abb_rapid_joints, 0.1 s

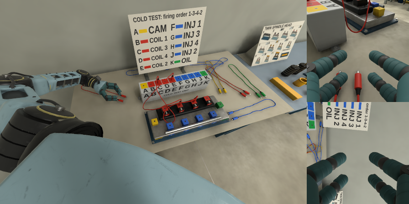R joints 72 97 -56 114 145 -36 -51, 510 -289 1238, 70 69 -21, 8 21 97, 30, tips 19 -23 131, 19 23 131, -19 23 131, -19 -23 131. L joints 20 82 -56 72 161 -85 -37, 354 384 882, 7 -93 -35, -100 -7 0, 29, tips 19 23 131, 19 -23 131, -19 -23 131, -19 23 131. Torso joints 705. Base. Head 25 58. Camera 115 29 1391, 48 22 -85, 42 -91 0
T_ROB_R: MoveAbsJ [71.7,96.7,-56.3,114.3,144.5,-35.6,-51.0], vmax, fine, tool0;
T_ROB_R: g_MoveTo 30.4;
T_ROB_R: Set_thumb [18.6,-23.4,130.9];
T_ROB_R: Set_index [18.6,23.1,131.2];
T_ROB_R: Set_middle [-18.6,23.1,131.2];
T_ROB_R: Set_ring [-18.6,-23.1,131.2];
T_ROB_L: MoveAbsJ [20.3,81.6,-56.3,71.9,161.4,-85.3,-37.1], vmax, fine, tool0;
T_ROB_L: g_MoveTo 29.4;
T_ROB_L: Set_thumb [18.6,22.8,130.8];
T_ROB_L: Set_index [18.6,-22.8,131.3];
T_ROB_L: Set_middle [-18.6,-23.1,130.9];
T_ROB_L: Set_ring [-18.6,23.0,130.9];
Set_torso [705.2];
Set_base [0.0,0.0,0.0];
Set_head [24.6,58.1];

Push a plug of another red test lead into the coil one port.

T_ROB_R: g_MoveTo 30.1;
T_ROB_R: Set_thumb [18.6,-23.1,130.2];
T_ROB_R: Set_index [18.6,22.7,131.3];
T_ROB_R: Set_middle [-18.6,22.7,131.3];
T_ROB_R: Set_ring [-18.6,-22.7,131.3];
T_ROB_L: MoveAbsJ [20.3,81.4,-56.3,71.7,161.0,-85.3,-37.2], vmax, fine, tool0;
T_ROB_L: g_MoveTo 29.7;
T_ROB_L: Set_thumb [18.6,22.9,130.8];
T_ROB_L: Set_index [18.6,-23.0,131.4];
T_ROB_L: Set_middle [-18.6,-23.1,131.0];
T_ROB_L: Set_ring [-18.6,23.4,130.6];
Set_base [0.1,-0.2,0.0];
